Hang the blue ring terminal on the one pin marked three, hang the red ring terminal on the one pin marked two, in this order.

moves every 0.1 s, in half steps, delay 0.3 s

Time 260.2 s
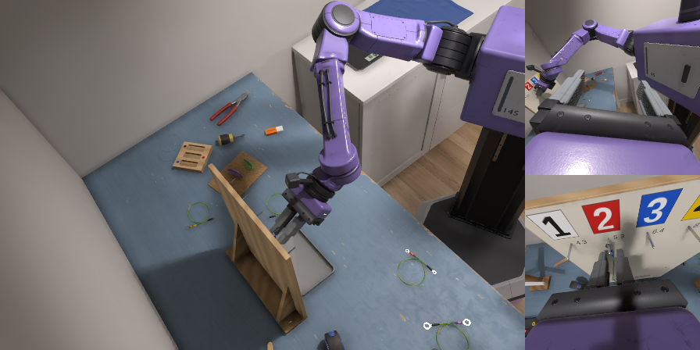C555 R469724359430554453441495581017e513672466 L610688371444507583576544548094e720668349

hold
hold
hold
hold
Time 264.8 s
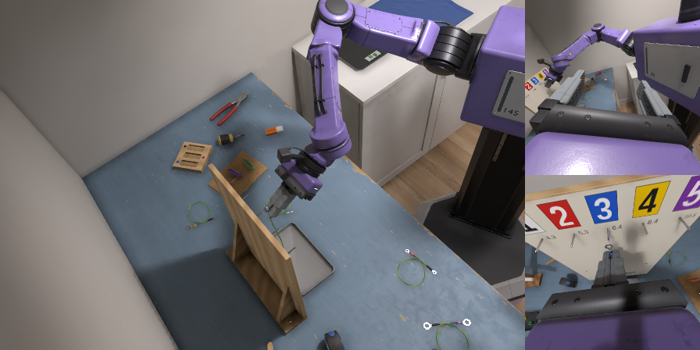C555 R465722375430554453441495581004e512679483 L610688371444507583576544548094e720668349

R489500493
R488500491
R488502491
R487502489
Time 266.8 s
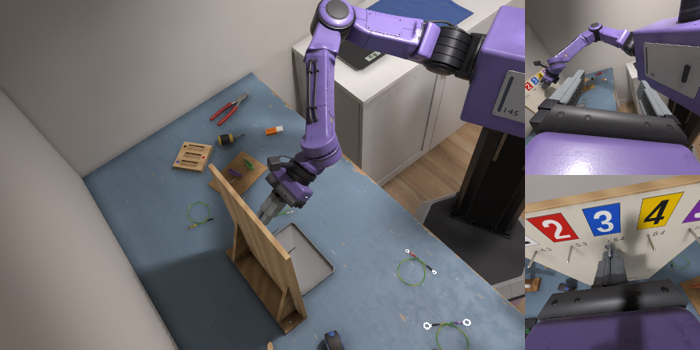C555 R460723371431554453441495581019e511677478 L610688371444507583576544548094e720668349

hold
hold
hold
hold
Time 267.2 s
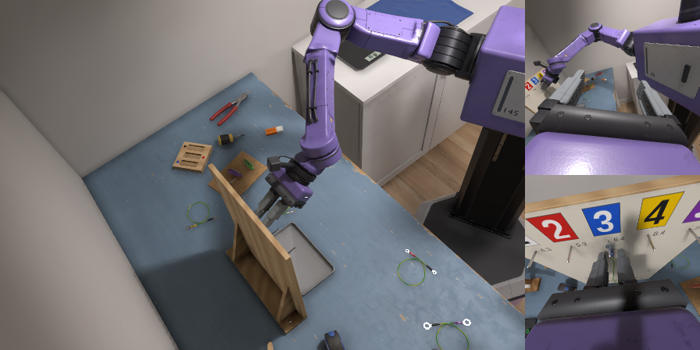C555 R460723371430554453441495581020e511677478 L610688371444507583576544548094e720668349

hold
hold
hold
hold
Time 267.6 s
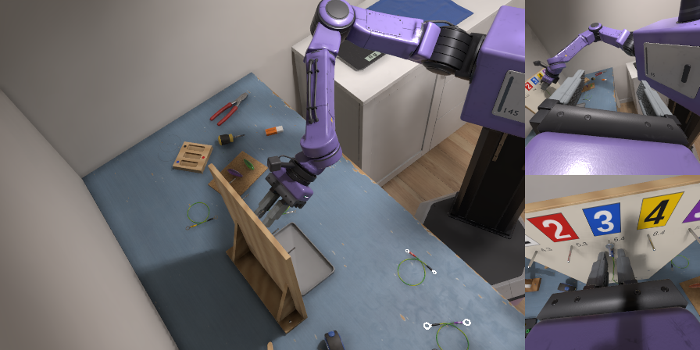C555 R460723371430554453441495581020e511677478 L610688371444507583576544548094e720668349

R501500502
R508500505499500498500
R519498512496502498500
R537500519491506489500
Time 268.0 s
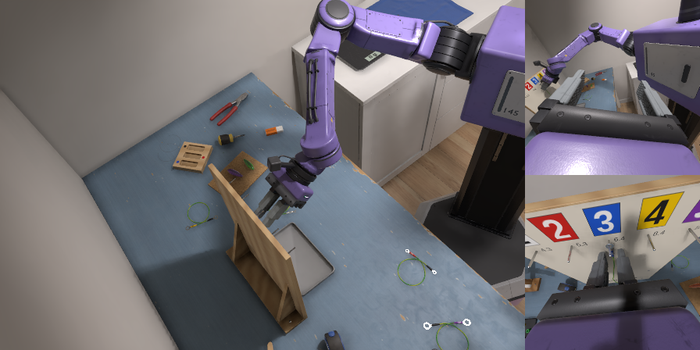C555 R460723371430554453441495581020e511677478 L610688371444507583576544548094e720668349

R555504525486510480500
R570512528479512468500
R582520523470514458500
R586528516465516449500
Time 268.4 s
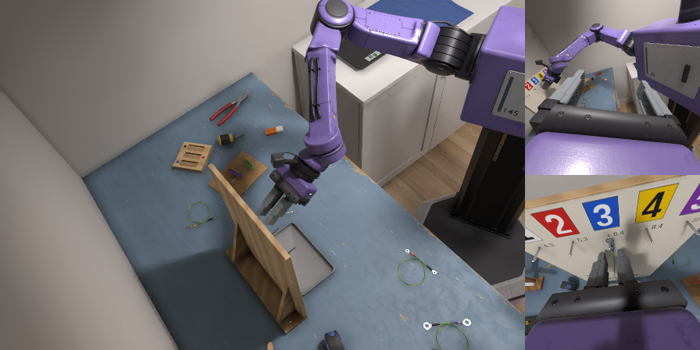C555 R463723373431555453443499582020e511678480 L610688371444507583576544548094e720668349

R586536507463516443500
R587542501464514440500
R585546498466512439503
R586550495467510438500
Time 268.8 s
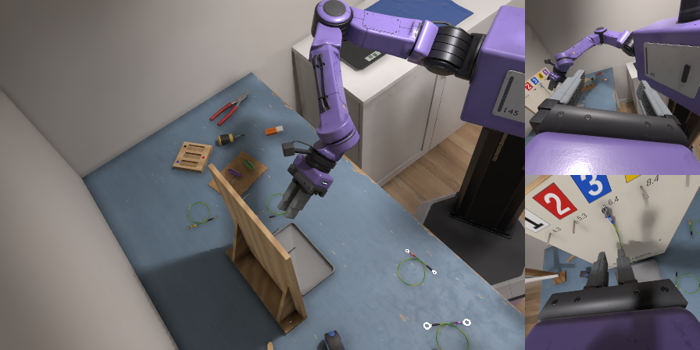C555 R476726376441562448452524584020e511684487 L610688371444507583576544548094e720668349

R586552492469510437500
R589556493472510435500
R592560494476510433500
R595566494480510432500
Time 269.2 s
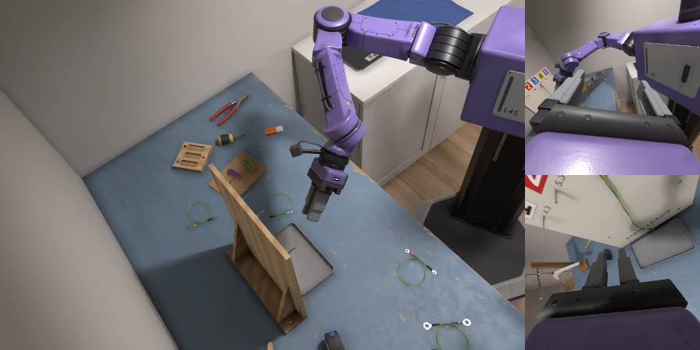C555 R489734376458568439470553580023e511693493 L610688371444507583576544548094e720668349

R598570497484510430500
R602576499491512431500
R603578501497512429503
R604582505505514431500
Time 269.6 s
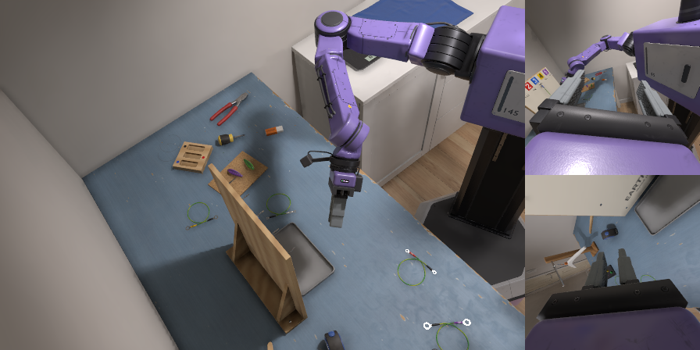C555 R506745375483571432501570572023e512700496 L610688371444507583576544548094e720668349

R602584506511514430500
R602586511518516433500
R599588513522516433500
R597588514526518435500
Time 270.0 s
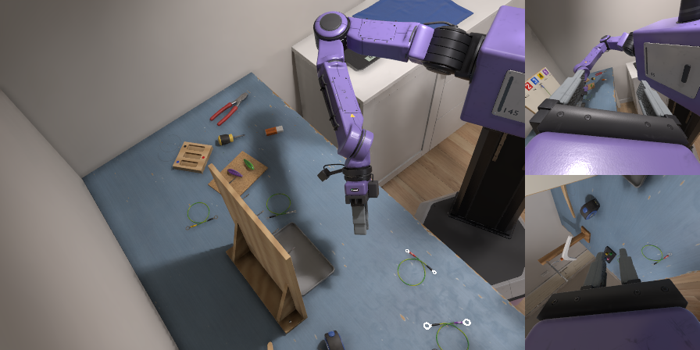C555 R520756375502573432529565570026e512699495 L610688371444507583576544548094e720668349

R593588514530518437500
R588590515532518441500
R583588513532518445500
R570584511528516453500
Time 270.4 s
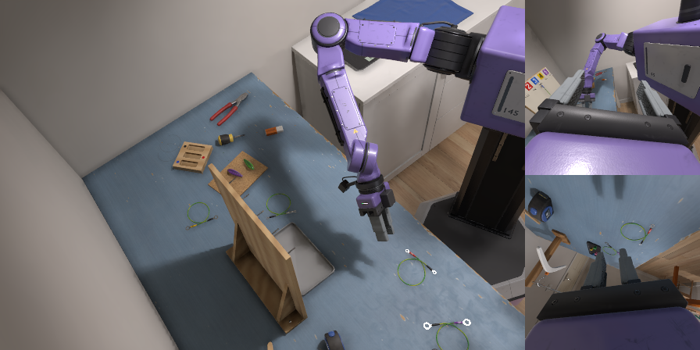C555 R535770377524576439555541573026e510694487 L610688371444507583576544548094e720668349

R555574506522514463500
R539560502515510475500
R523544500507506484500
R512528500
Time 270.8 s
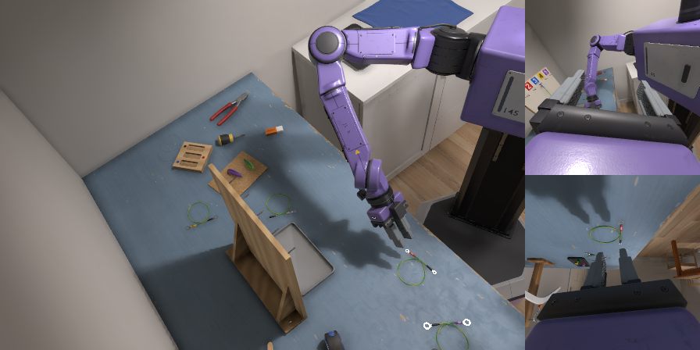C555 R548783379541576449570510571026e507694475 L610688371444507583576544548094e720668349

R504514500
hold
hold
hold
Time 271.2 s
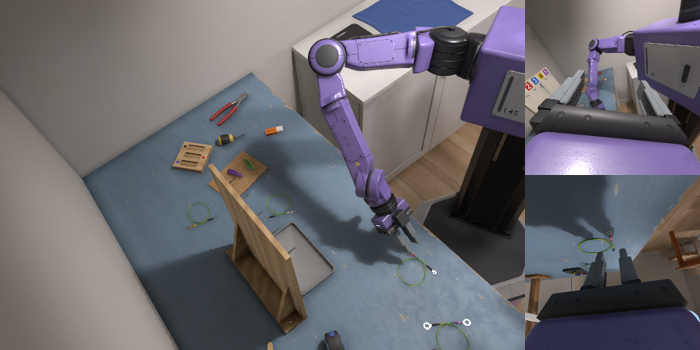C555 R552790379546574451573500568026e506698470 L610688371444507583576544548094e720668349

R503506498500500500497
R506512494500498500488
R513524487
R517534482
R517538482
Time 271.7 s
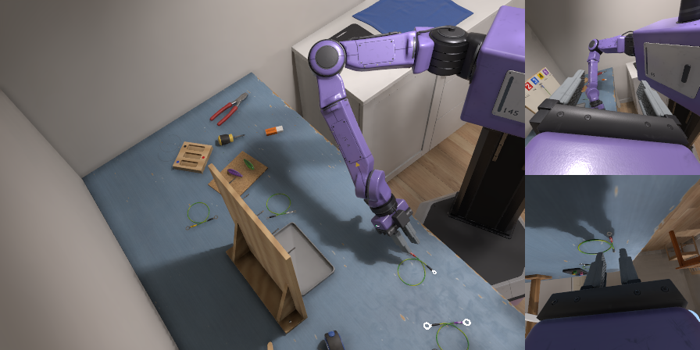C555 R552791379546574451573500568023e506699469 L610688371444507583576544548094e720668349

R513536487
R508526490
R506518494500500500500
R503510498
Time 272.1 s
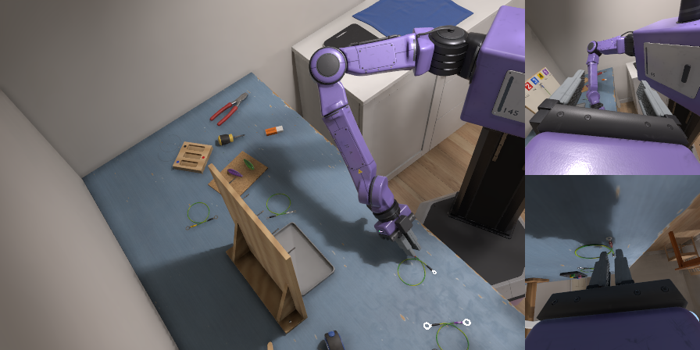C555 R555796376546574451572500569014e506702463 L610688371444507583576544548094e720668349

hold
R502506499
R502506499502500499486
hold
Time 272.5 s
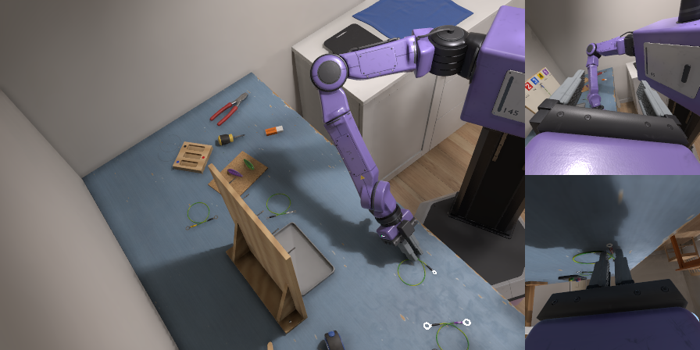C555 R555798375546574451572501569014e507703461 L610688371444507583576544548094e720668349

hold
hold
hold
hold
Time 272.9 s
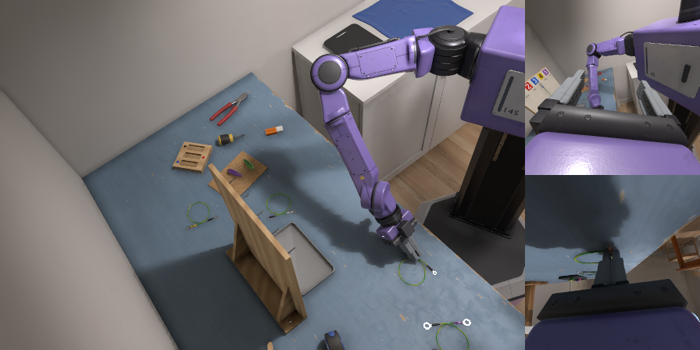C555 R555798375546574451572501569004e507703461 L610688371444507583576544548094e720668349

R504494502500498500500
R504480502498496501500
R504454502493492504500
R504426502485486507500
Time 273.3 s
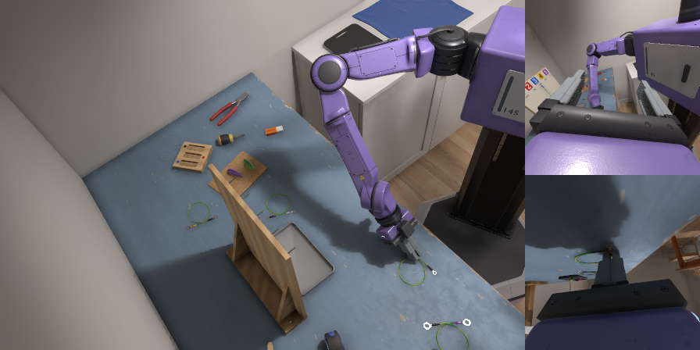C555 R555798375546574451573501569004e507703461 L610688371444507583576544548094e720668349

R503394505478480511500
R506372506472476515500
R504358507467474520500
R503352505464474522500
